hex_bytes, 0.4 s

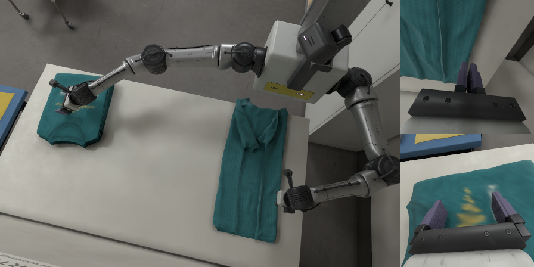R -587 1048 521, -79 60 9, 11 0 99, 92. L 372 1036 81, 0 100 0, 99 0 -17, 6. Base. Camera 1138, 3 94 34, 100 -3 0

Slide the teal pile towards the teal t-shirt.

78A8048BF80080080004B800800800800800800EAC800800800
